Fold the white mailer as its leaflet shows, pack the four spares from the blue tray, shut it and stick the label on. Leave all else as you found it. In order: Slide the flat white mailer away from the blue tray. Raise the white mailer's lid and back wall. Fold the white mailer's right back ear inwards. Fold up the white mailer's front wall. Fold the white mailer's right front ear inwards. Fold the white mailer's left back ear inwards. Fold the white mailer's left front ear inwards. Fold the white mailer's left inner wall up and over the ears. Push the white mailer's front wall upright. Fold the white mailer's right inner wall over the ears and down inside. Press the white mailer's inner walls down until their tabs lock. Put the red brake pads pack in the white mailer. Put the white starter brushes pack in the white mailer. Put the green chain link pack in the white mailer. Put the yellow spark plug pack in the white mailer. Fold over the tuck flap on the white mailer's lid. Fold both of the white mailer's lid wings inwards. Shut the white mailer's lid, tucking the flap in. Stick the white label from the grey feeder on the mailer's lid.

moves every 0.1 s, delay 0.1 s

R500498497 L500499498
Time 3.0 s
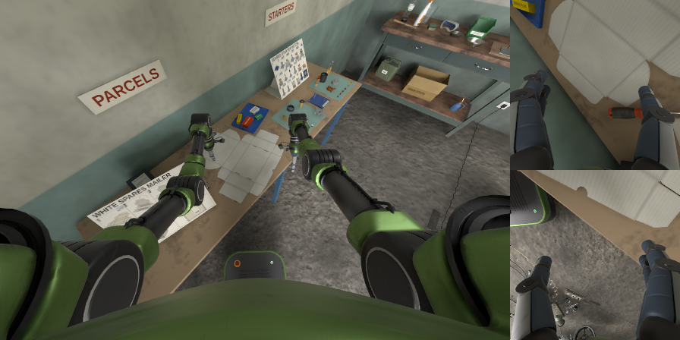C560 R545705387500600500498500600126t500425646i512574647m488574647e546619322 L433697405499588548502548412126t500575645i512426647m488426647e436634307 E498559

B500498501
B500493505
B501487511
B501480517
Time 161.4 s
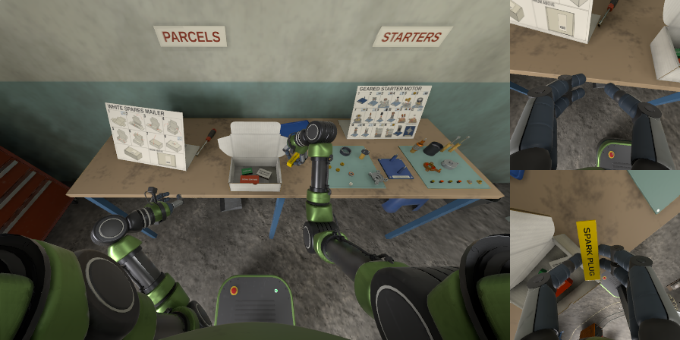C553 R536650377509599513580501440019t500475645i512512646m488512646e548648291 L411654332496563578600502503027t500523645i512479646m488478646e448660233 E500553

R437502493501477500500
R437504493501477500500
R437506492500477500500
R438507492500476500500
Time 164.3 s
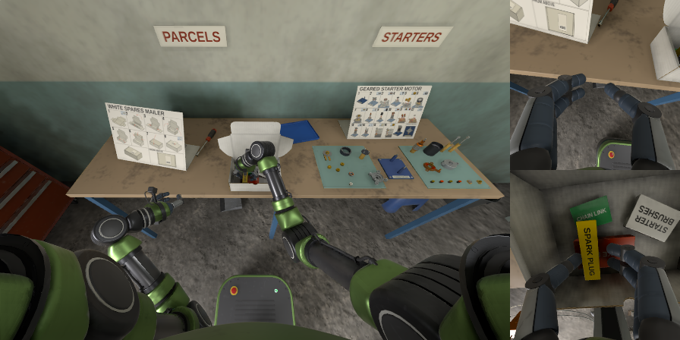C553 R483676372500599514600500499035t500473645i512525647m488526646e531648287 L411654332496563578600502503028t500523645i512478646m488478646e448660233 E500553

R509457498 L517491516494499486500
R517448496499501501500t500496500i500505500m500504500 L522489520492499482500i500491500m500491500
R524452494498504507500t500488500i500513500m500512500 L524488523490499479500t500503500
R528462493496507514500 L526487524489500478500
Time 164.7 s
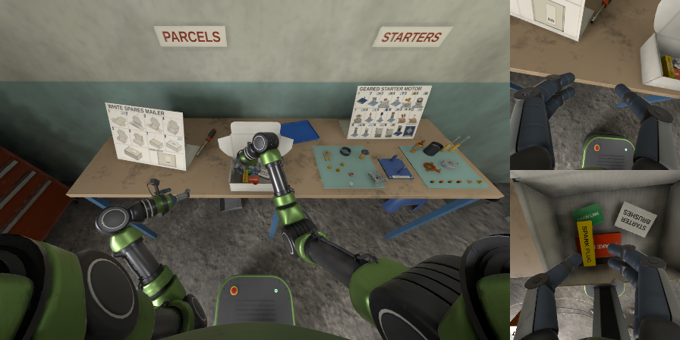C553 R486663371499599514600501498040t500471645i512528647m488528647e531647290 L417652337506568573599487504059t500539645i512463646m488463646e443661237 E500553

R531472493495510519500m500508500 L526487524489501478500
R531478494495511520500 L526487524489501478500
R532480495495511521500 L525487524489501478500
R532482496495510521500 L524487524488501478500
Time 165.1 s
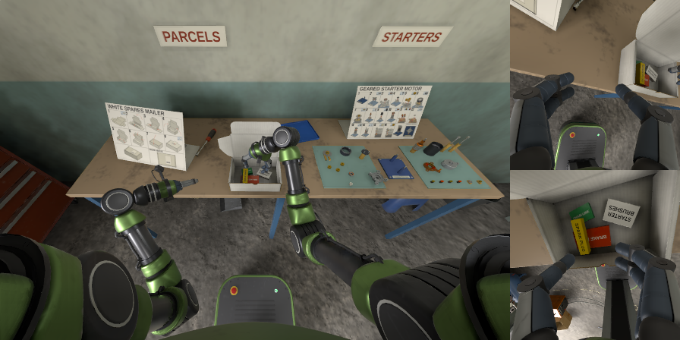C553 R496653369478597510596523486059t500461645i512538647m488537647e539649289 L426648346526574562592461508060t500539645i512462646m488462646e434661249 E500553

R532482498496511521500 L523487524488501479500
R532483499496511521500 L523487525488501479500
R532483500496511521500 L523486525488502479500
R532483501495510521500 L522486525488502479500
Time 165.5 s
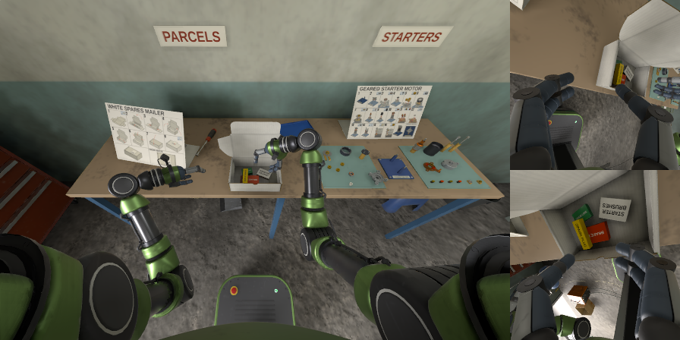C553 R506647369457590510585544473059t500461645i512538647m488537647e547651286 L434644354545573551580442514060t500539645i512462646m488462646e430660259 E500553

R532483503495510521500 L521486525487502479500
R532484505496511521500 L520487525487502479500
R531484506496511521500 L520487525487502479500
R531484507496511521500 L520487526487502479500
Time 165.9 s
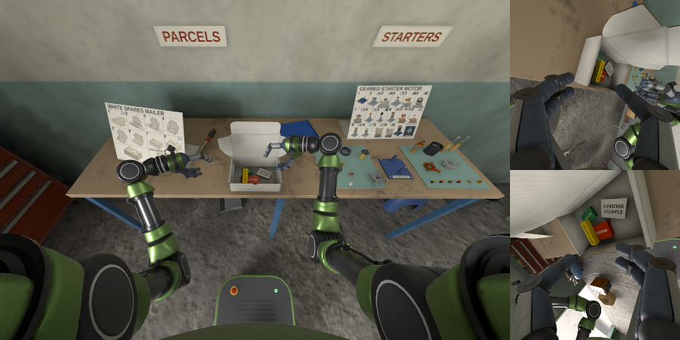C553 R515642370440579511571559462059t500461645i512538647m488537647e552652283 L440640361560569541567429521060t500539645i512462646m488462646e427658266 E500553

R531483509496511521500 L520486526487502480500
R533482512496510520500 L519484529486502482500
R536476520497507514500 L522479537482501487500
R538470527 L524474545480500493500
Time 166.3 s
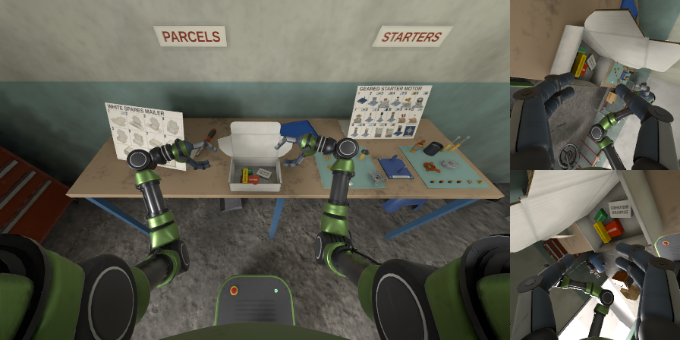C553 R524636374425564516551571452059t500461645i512538647m488537647e557653281 L447635370575559529551420531060t500539645i512462646m488462646e425655275 E500553

R531470530499502503500 L520474544481500498500
R521476527 L513477536485500500500
R510484517 L506484521
L501490509496499500500
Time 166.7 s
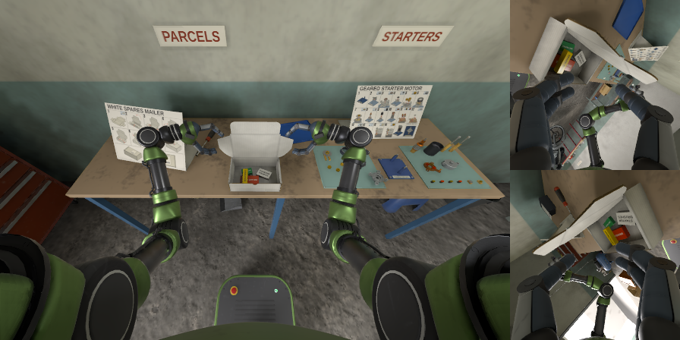C553 R534628383422561517546573450059t500461645i512538647m488537647e562647290 L453628383578561515549426547060t500539645i512462646m488462646e423647291 E500553

hold
R500498499
hold
hold
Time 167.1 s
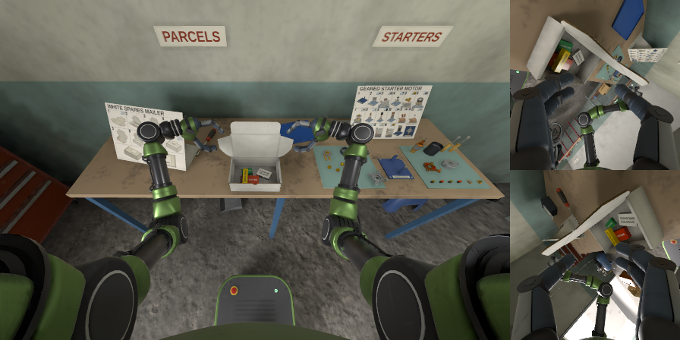C553 R534626384423561517546573450059t500461645i512538647m488537647e563646293 L453626385578561515548427549060t500539645i512462646m488462646e423645295 E500553

hold
hold
R499499499
hold
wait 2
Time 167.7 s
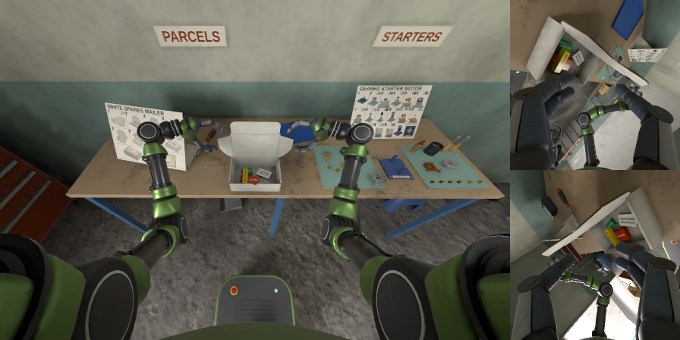C553 R534626384423561517546573450059t500461645i512538647m488537647e563646293 L453626385578561515548427549060t500539645i512462646m488462646e423645294 E500553

R498498505496502504500 L502499506496498496500
R497497512493504507500 L503497512492496492500
R496496517490505510500 L504496517489495490500
R496496519489506511500 L505496519488494489500
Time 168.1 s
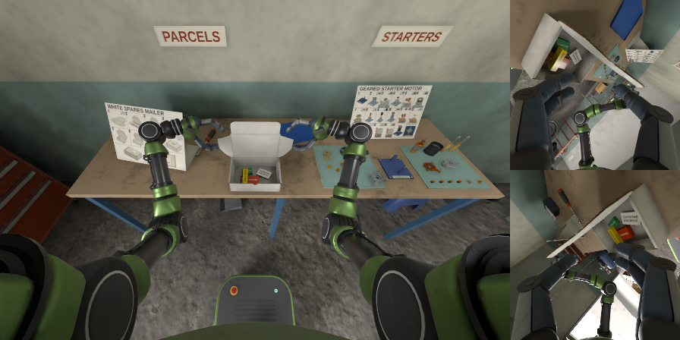C553 R534626387420558516542572445059t500461645i512538647m488537647e563645293 L454626388580558514543428554060t500539645i512462646m488462646e423644295 E500553

R496496519488507512500 L505496520488494488500
R495496518488507511500t500499500i500501500m500501500 L506496519489494489500
R488496513492505508500 L512496513492495492500
R480497508 L520497508496497496500
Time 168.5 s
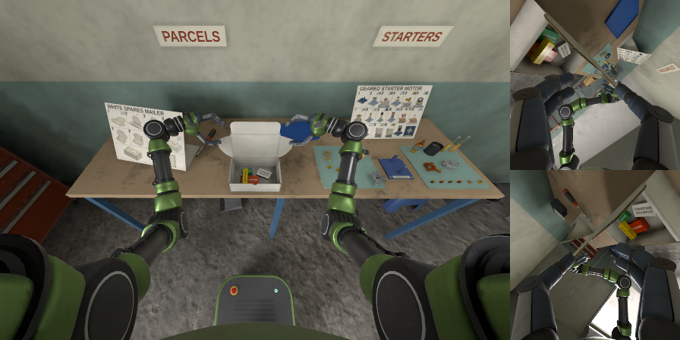C553 R532625393414550514529569433060t500461645i512538647m488538647e563643296 L456625394586549512531431566060t500539645i512462646m488462646e423642298 E500553

R474498504 L526498503
R472498502 L529499501501500500500
R471499501501500500500 L529499501
R473499501502499499500t500501500i500499500m500499500 L527499501502500501500t500499500i500501500m500501500
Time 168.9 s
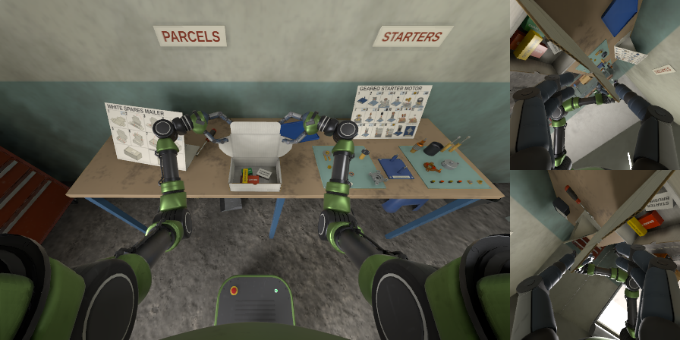C553 R524624395413548515526568431060t500461645i512538647m488538646e560643297 L464624396587548512528432567060t500539645i512462646m488462646e426642299 E500553

R482498502507497497500t500504500i500497500m500497500 L518498502507503503500t500496500i500503500m500503500
R492497503512494494500t500501500i500499500m500499500 L508498503512506506500t500499500i500501500m500501500
R500497504516491492500 L500497504516509507500
R503498504517490491500 L497498503517510508500
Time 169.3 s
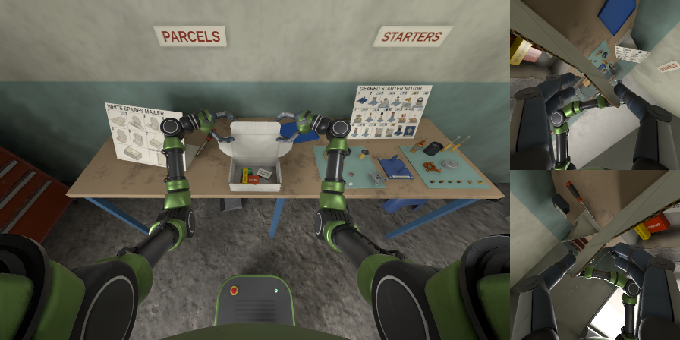C553 R518624396415550515532572438057t500463645i512537647m488537647e558643298 L470624397585550513534428560057t500537645i512463646m488464646e429642300 E500553

R503499501518493492500 L497499500518508508500
R502500497519496493500 L499500496519504507500
R500501493519498494500 L500500494519502506500
R500501492520499494500 L501500492520501505500
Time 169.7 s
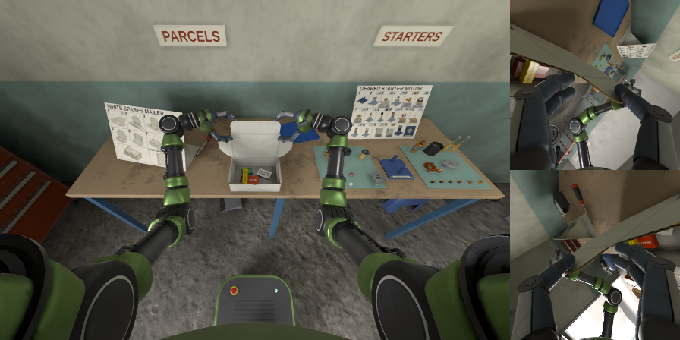C553 R519624396418554519543579457058t500462645i512537647m488537647e558641300 L469624397582555517544421542057t500538645i512463646m488463646e428640301 E500553

R499500492520499494500 L501501492520501505500
R499501493519499494500 L501501493520501505500
R499501493519499494500 L501502493519500506500
R499502493520499495500i500499500 L501502493519500506500
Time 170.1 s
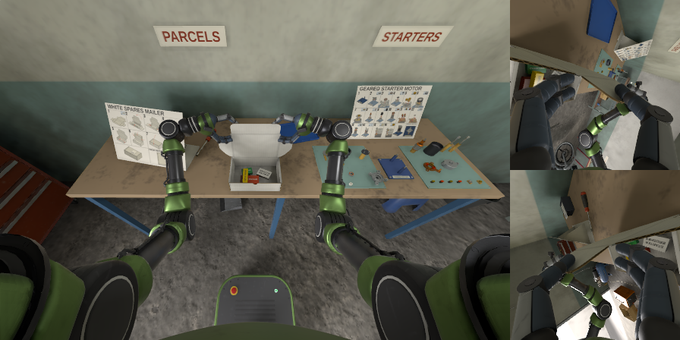C553 R519624395422554531548584475058t500462645i512538647m488537647e557644296 L469625396579554528549416523058t500538645i512463646m488463646e429644298 E500553

R499504492521500495500 L501503493520500505500
R499504493522500496500 L501504493522500504500
R499505493522500496500i500499500 L500505493523500503500
R499506493522500496500t500501501 L500506493523500503500
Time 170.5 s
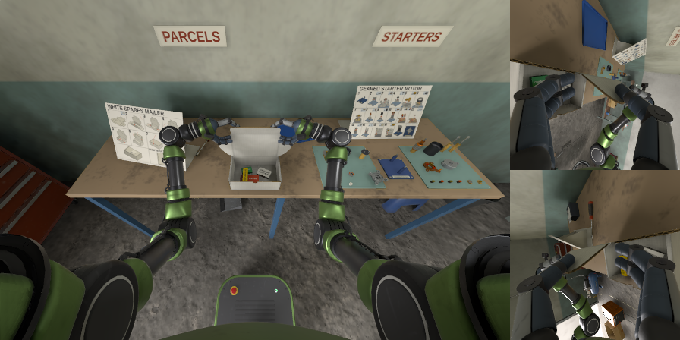C553 R519625393425550543553585494058t500461645i512537647m488537647e556648291 L469626394576550541553416504058t500538645i512463646m488463646e430647293 E500553

R500506493522500496500 L500506493523500503500i500500501
R500507493522500496500t500501500i500499500 L500506493522501503500i500500501
R500508493521499496500t500504499i500497500m500497500 L500508493521502504500t500496500i500503500m500503500
R500509494520497495500t500508498i500495499m500494499 L500509494520503505500t500492499i500505499m500506500
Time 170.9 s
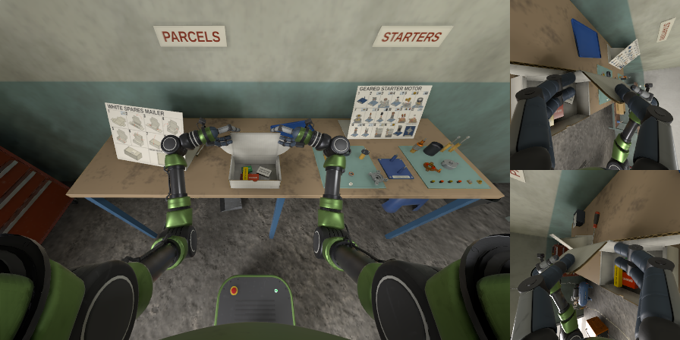C553 R519627391427541554556581515058t500461646i512535647m488537647e556651286 L469627392575541552556419484057t500538645i512464647m488463646e430650287 E500553

R500510494519496494500t500509499i500494499m500493499 L499510494519503506500t500491499i500506499m500507500
R501511494518496494500t500509499i500494499m500494499 L499511494518504506500t500491499i500506499m500506499
R501512495515496493500t500506500i500496500m500497500 L499512495514504507500t500495500i500503500m500502500
R501512496511496493500i500497500 L500512496511504507500t500495500i500503500m500502500
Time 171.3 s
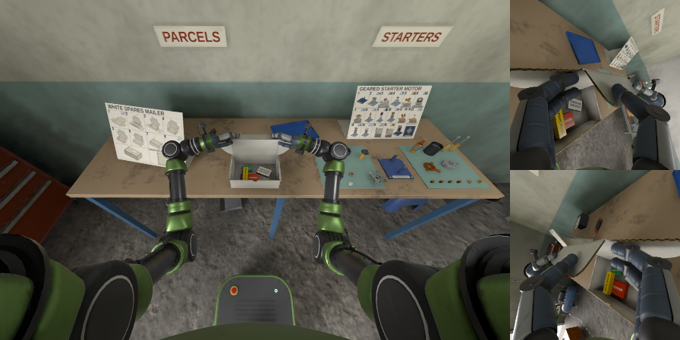C553 R519630390427534560560572533046t500467645i512530646m488530646e555652282 L469630391575534557559428465046t500533645i512469646m488470646e431652284 E500553

R500513498508496492500t500503500i500499501 L500513498508504507500t500497500
R500512498507496493500t500502500m500501501 L499513498507504507500t500498500i500500501m500500501
R500512499505497493500i500501501 L499512499505503507500t500499500m500499500
R500512499503499494500t500501500i500502500m500501500 L500512499504501507500t500499500i500498500m500498500
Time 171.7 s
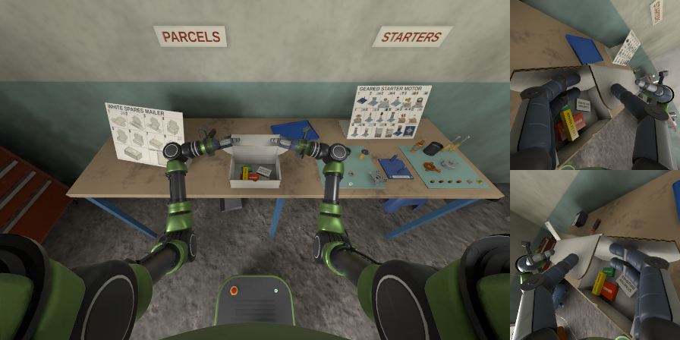C553 R519634389427533560564564543045t500467645i512529646m488530646e555653282 L469634390575533558563436456044t500532645i512471646m488471647e430652284 E500553

R499512500502501494500t500501500i500502500m500501500 L501512500503499506500t500501500i500498500m500498500
R499512500501501495500t500500501i500499500 L501512500502498505500t500499500i500501500m500501500
R498512501500502496500t500506499i500495499m500496499 L501513501500497504500t500494499i500504500m500505500
R498513501498504497500 L502513502498496503500m500505499
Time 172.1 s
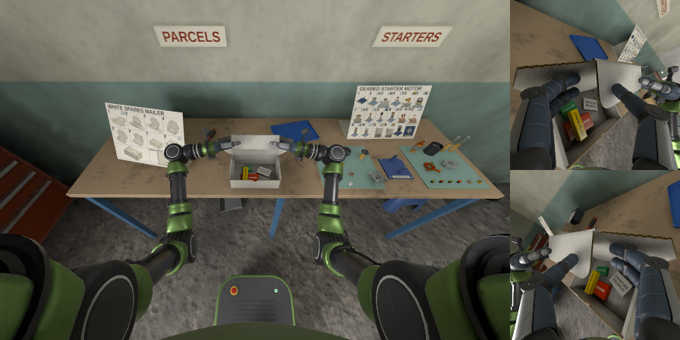C553 R519638389430536561568558544045t500467646i512528646m488530646e555653282 L469638390572536559567442454045t500533645i512471646m488470646e431652284 E500553

R498514502497505498500m500495500 L502513502497496502500t500494499i500503499
R499513502497505498500t500505499i500498500 L501512502497495502500t500494499i500503499m500503499
Ri500498500m500497500 L501509501t500499501i500498501m500498501
R500503500t500495501i500508501m500507501 L501503500498498501500t500506501i500492501m500493501
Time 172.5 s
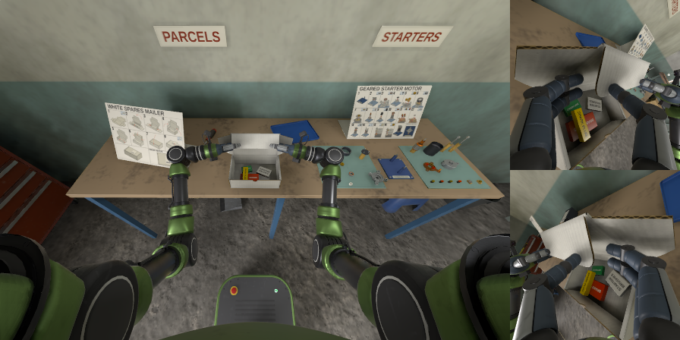C553 R519642390433540563571558539036t500471645i512524645m488525646e554654280 L469642391568539561570442459036t500528645i512476645m488475645e431653282 E500553

R501493498t500489501i500512501m500511500 L500493498499500500500t500511501i500489501m500490501
R502484496500499500500t500488501i500511501 L499484496500502500500t500511500m500492500
R502477494500498500500t500491500m500505500 L497477494500503500500t500508500
R503472494500497499500t500495500 L496473494500503501500
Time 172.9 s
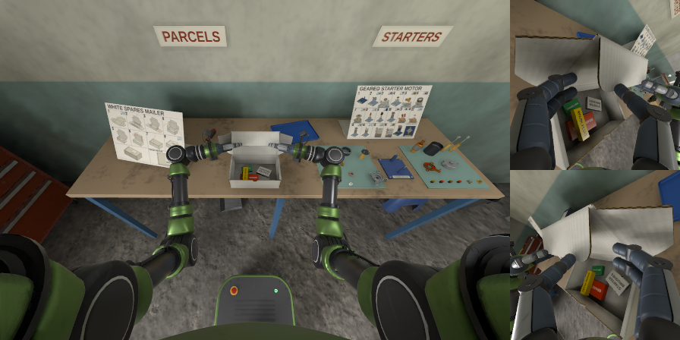C553 R519640389434540563572558538056t500461646i512534647m488535646e554654279 L469640390568540561571442459056t500539646i512466647m488466647e431653281 E500553

R505465496499496496500 L495465496499503504500
R509460499499496493500t500500501 L490460499499504507500t500499500
R525467499501495487500t500503500 L475467499501505513500
R540483498503494482500t500505500 L460483499504505518500t500496500
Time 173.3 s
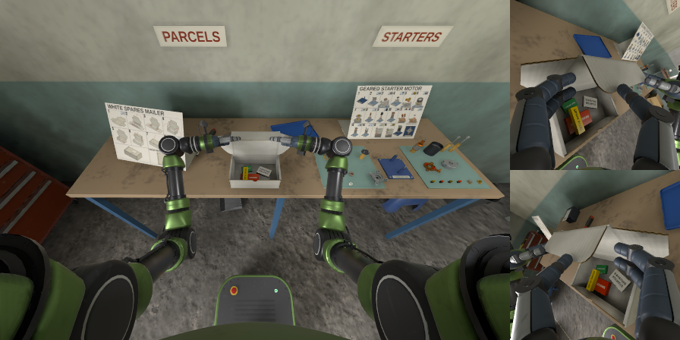C553 R521629389433544560573555541060t500458646i512536647m488536646e556651284 L467630389569544558572445457060t500541646i512465647m488464646e430651286 E500553

R547505499505494479500 L453504500506506521500
R544521500506494478500 L456521501507506522500t500497500
R531528502506495481500 L469528502506506519500
R518527502505496485500 L482528502505504515500
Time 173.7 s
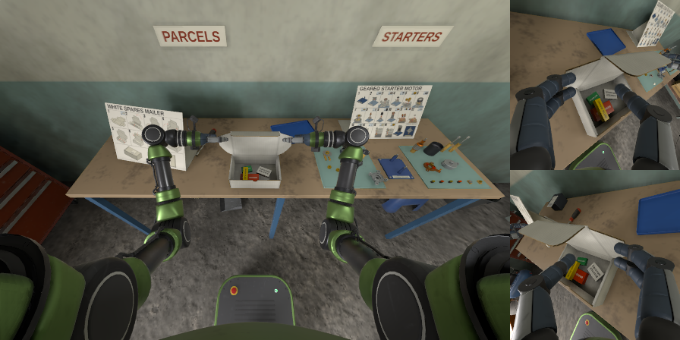C553 R535631388441555559580535549056t500462646i512536647m488536646e561647290 L452631390561555557579465449056t500538646i512465647m488464646e425647292 E500553

R509519501503497490500 L492519502503503510500
R503510500 L497510500501501505500
L499503499
hold
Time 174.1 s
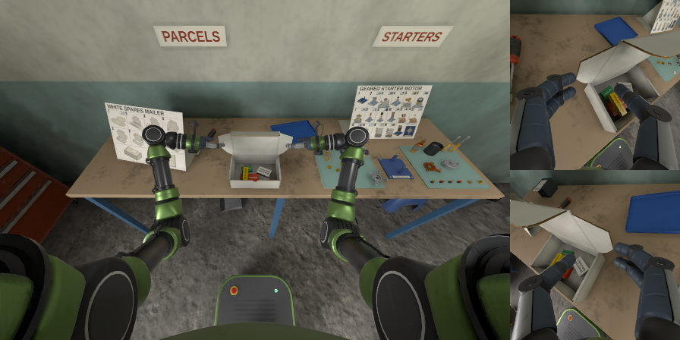C553 R539638389445559559582524552056t500463646i512536647m488536646e562647291 L449638390557559557580476446056t500537646i512465647m488464646e424646293 E500553

hold
hold
R499505509502498497500 L502505509503502504500
R497511519505496493500 L503511519505504507500
R495516528507495490500 L505516528507506510500
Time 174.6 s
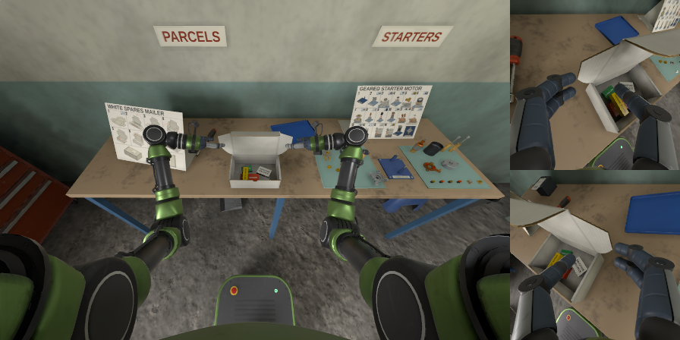C553 R538638391446560559582522553056t500463646i512536647m488536646e562647292 L449639392556560558580478445056t500537646i512465647m488464646e424646293 E500553

R494518529507494489500 L506517529508506510500
R487513522506496492500 L513513521506504508500
R479507512 L521507512
R472502504 L528502504
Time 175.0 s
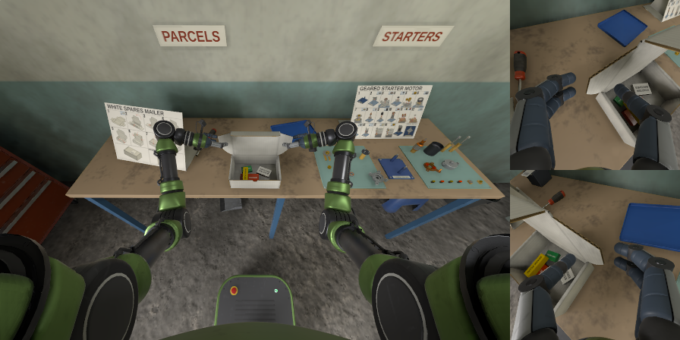C553 R536644399448561560580510559056t500463646i512536647m488536646e561643297 L452644400553561559578490439056t500537646i512465647m488464646e425642298 E500553

R471500501500501500500 L529500501500499500500
R479499501496505502500 L522499500496495498500
R488498502492510504500 L512498501493490496500
R495497502490514505500 L505496502490487495500
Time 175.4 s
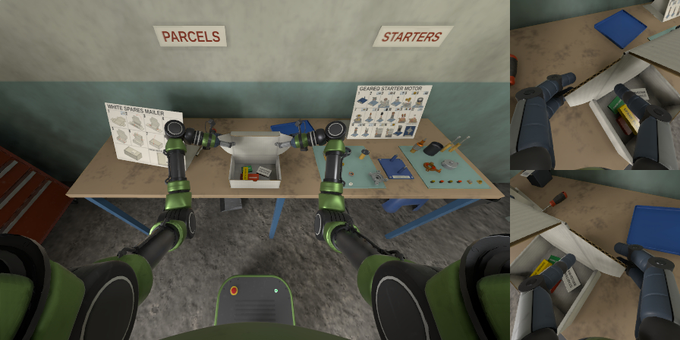C553 R528644401450562561582511557056t500463646i512536647m488536646e557643297 L460644402552562559580489441056t500537646i512465647m488464646e429643299 E500553

R498496501489516506500 L501496501489484495500
R500496498490518505500 L500496498490482495500
R500497495492520504500 L501497495492480496500
R499498492493521502500 L501499492493479497500
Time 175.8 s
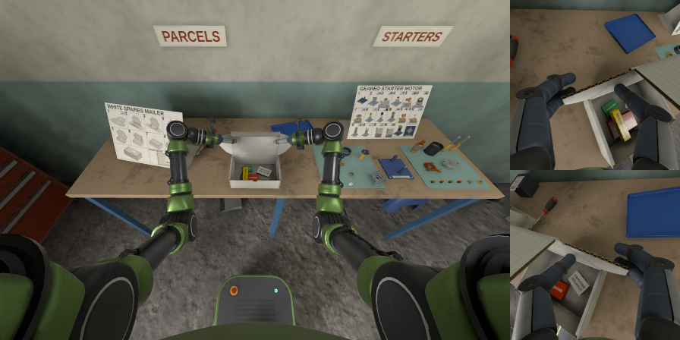C553 R527644401457566561589522539056t500463646i512536647m488536646e556645296 L461644402544566560588479458056t500537646i512465647m488464646e430644297 E500553

R498498491494522502500 L502499491494478498500
R498499492496521502500 L502499491496479499500
R497499492499520501500 L503499492499480499500
R497499493501519500500 L503499493500481500500
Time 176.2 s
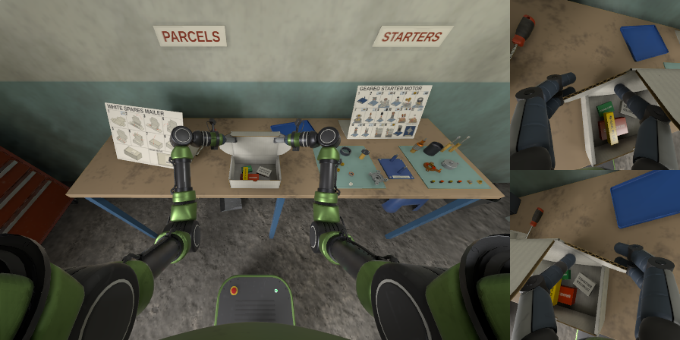C553 R527643399471570566595525516056t500462646i512536647m488536647e553649290 L461644400531570565595475482056t500537646i512465647m488464646e433648291 E500553

R496499493501518500500t500501500 L503499493501482500500
R496500493501518500500 L504500493501482500500
R495500493501518500500 L504500493502482500500
R493501493502518496500 L507501493502482503500
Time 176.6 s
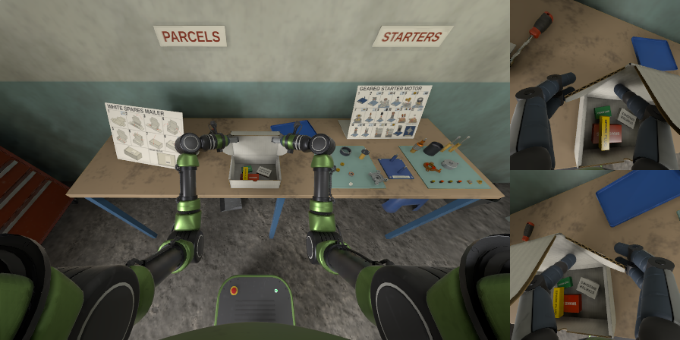C553 R526643397485569571597525496056t500463646i512536647m488536647e550652283 L462644398517569570597475501056t500537646i512465647m488464646e436652285 E500553

R490502493503518493500 L510502493503482507500m500500501
R488503493504518490500 L512503493503482510500
R487503493504516491500t500499500 L513503493504484510500
R488502491503507496500 L512502491504493504500t500501500m500502500
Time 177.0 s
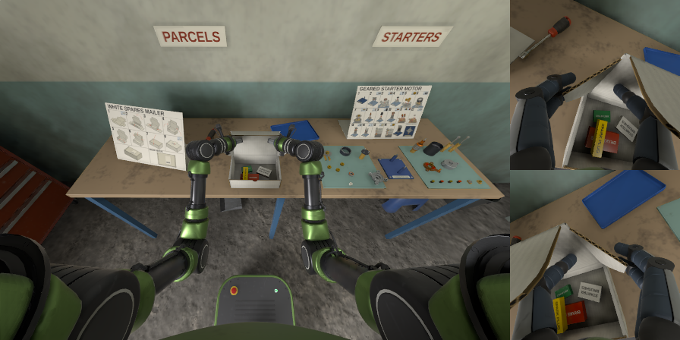C553 R524644396504567574596518478055t500464645i512536647m488537647e545655278 L464644397498568574596482519056t500536645i512465647m488462647e440654279 E500553

R489501490503495503500 L511500489503505497500
R490500488502486507500 L510499488502514492500m500504499
R491499487502481510500 L509498487502519490500
R490498487502480511500m500495500 L510498487502520489500m500506499
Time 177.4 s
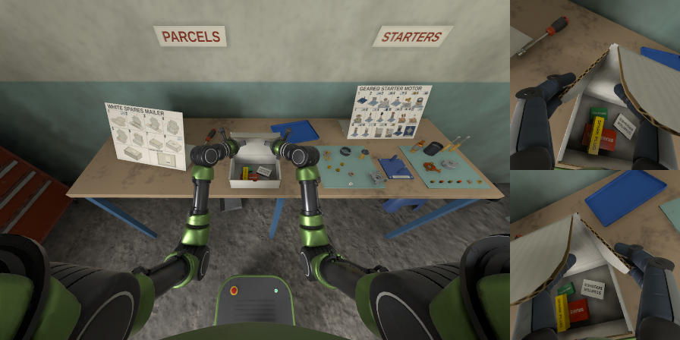C553 R520645393500565576596521483057t500463645i512536647m488539647e544656274 L468645393503565576597479514057t500537645i512465647m488460647e441656275 E500553

R491499488503480511500 L509499487502520489500m500507499
R492500488503480511500m500494500 L508500488503520489500
R493502489503480512500m500494500 L507502489503520489500m500507499
R493503489504480512500m500494500 L507503489504520488500m500507499
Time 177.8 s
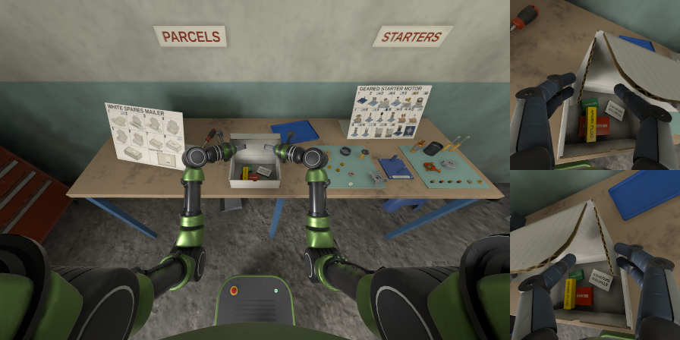C553 R516645389475561575595532505057t500463645i512536647m488538647e547657272 L471645390527561574594468492057t500537645i512465647m488462647e438656273 E500553

R493504490504480512500 L506504490504520488500
R493504490504480512500m500495499 L506504490504520488500
R494503491504481511500 L506504490503519488500m500505500
R496502493503486509500 L505502493502514491500
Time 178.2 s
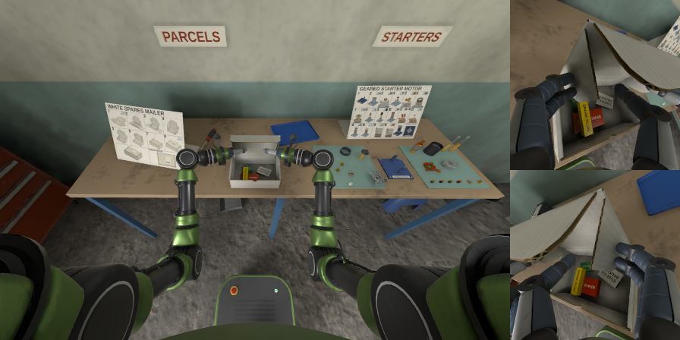C553 R514646386451553569586543527056t500463645i512538647m488535647e550657272 L473646386551553568585457470056t500537645i512462647m488466646e436656274 E500553

Ri500497500 L503501495m500502500
R498500497i500496500m500499500 Li500503500
R500500498t500503500i500499500m500498501 L500500498t500497500i500501500m500501500
R507499498499500499500t500505499i500496499m500497500 L493499498499500501500t500495499i500504499m500503500
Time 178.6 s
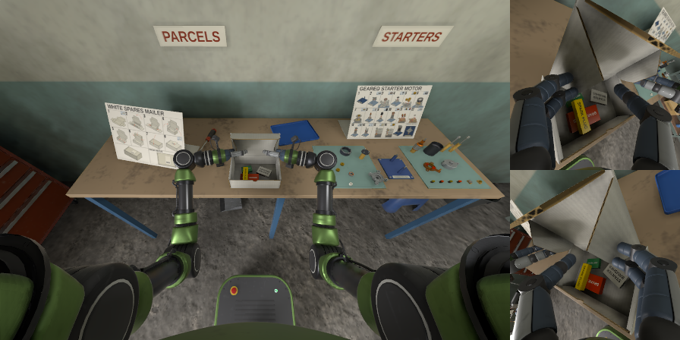C553 R513646384442549565580548536056t500463645i512540647m488533646e551656273 L474646385560549563579452462055t500537645i512461647m488468646e435656275 E500553

R516496498498501499500t500506499i500495499m500496500 L484496498498499501500t500494499i500505499m500504500
R526490497496503499500 L473489498497497501500
R533482496495504499500t500504500i500495500m500494500 L467481497496496502500t500496500i500504500m500506500
R532471495495505498500t500498501i500497501m500501500 L467471496495495502500t500502501m500498501
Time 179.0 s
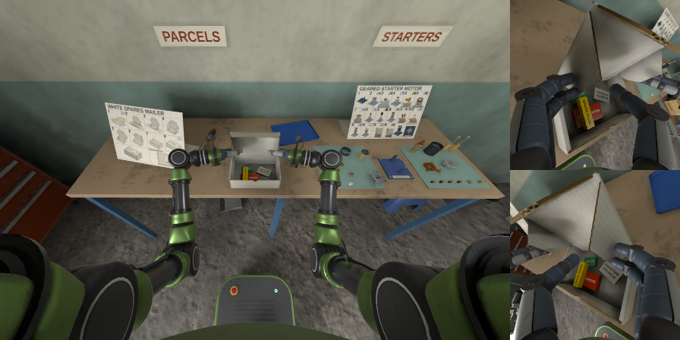C553 R520644383444551565581548533046t500470645i512535646m488530647e553656274 L467644384558552563581452465045t500531645i512466646m488471646e433655276 E500553

R528464495495505498500m500503500 L472465496495495502500m500496501
R521466496496504498500i500499500m500504500 L479467496495496502500m500495500
R514473497496503499500m500502500 L486472497496497501500m500498499
R508483498t500499500 L492483498
